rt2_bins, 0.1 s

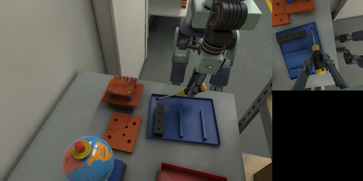R 436 -117 92, -1 -11 -99, -100 0 1, 32. Base. Camera 902 -241 589, -65 -12 -75, -15 99 -3

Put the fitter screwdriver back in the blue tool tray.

0 128 132 117 131 134 127 205 128 128 128
